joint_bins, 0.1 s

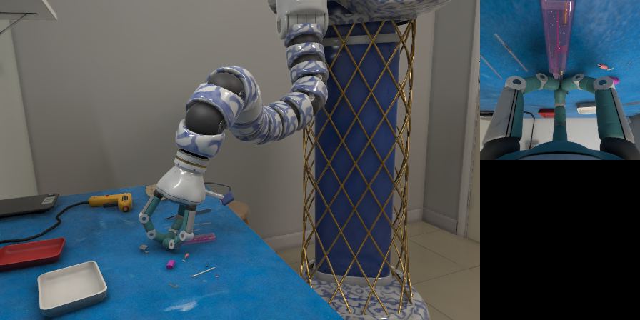R joints -21 13 29 19 27 -37 -1, 833 -404 8, 18 -34 -92, 98 1 19, 2, tips 0 -10 133, 8 6 133, -6 3 132. Torso joints 456. Camera 1402 -108 290, -95 -24 -20, -23 97 -4

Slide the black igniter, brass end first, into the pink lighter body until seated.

128 128 128 128 128 128 128 0 128 128 128 128 128 128 128 128 128 128
